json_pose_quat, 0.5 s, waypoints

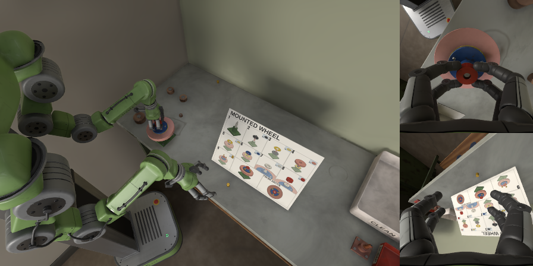R 453 -208 215, 54 -14 -83, 18 98 -5, 90, tips 19 -53 146, 18 53 146, -18 53 147, -18 -53 147. L 373 224 119, 0 0 -100, 43 90 0, 19, tips 18 18 129, 18 -16 130, -18 -14 130, -18 17 131. Base. Camera 366 -520 1017, 16 55 -82, 91 -40 -8
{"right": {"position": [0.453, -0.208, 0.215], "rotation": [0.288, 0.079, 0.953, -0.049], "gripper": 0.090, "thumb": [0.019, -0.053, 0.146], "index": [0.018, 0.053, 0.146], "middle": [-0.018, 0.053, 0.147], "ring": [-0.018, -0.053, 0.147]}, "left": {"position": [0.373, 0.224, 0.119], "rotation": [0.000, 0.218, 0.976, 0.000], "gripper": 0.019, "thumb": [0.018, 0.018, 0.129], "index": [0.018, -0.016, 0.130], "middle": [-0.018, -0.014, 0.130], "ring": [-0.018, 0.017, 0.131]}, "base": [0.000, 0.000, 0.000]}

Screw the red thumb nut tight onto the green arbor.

{"right": {"position": [0.453, -0.209, 0.215], "rotation": [0.287, 0.080, 0.953, -0.048], "index": [0.018, 0.054, 0.146], "middle": [-0.018, 0.054, 0.146]}, "left": {"rotation": [0.000, 0.257, 0.967, 0.000], "gripper": 0.004, "thumb": [0.018, 0.015, 0.128], "index": [0.018, -0.005, 0.124], "middle": [-0.018, -0.006, 0.125], "ring": [-0.018, 0.004, 0.124]}}
